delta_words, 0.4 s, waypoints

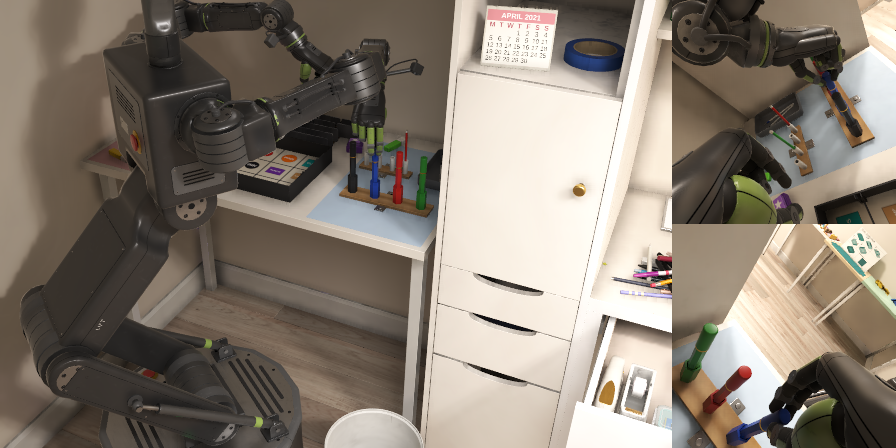R 90 866 1646, 0 100 -1, -12 -1 -99, 6, tips 15 36 124, 24 57 124, 6 57 125, -10 43 56, -22 42 51. L -47 812 1817, 0 100 -1, -97 0 26, 8, tips 15 -30 124, 15 -63 125, 7 -43 74, -9 -40 66, -21 -39 59. Base. Camera 1006, 0 55 84, 100 0 0

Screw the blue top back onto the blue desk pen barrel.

R away 1 cw 56 close 6t502516494i498492497m500494497r500500500l500500500 L right 0 close 1t500500500i500499500m500500500r500500500l500500500 B500500500
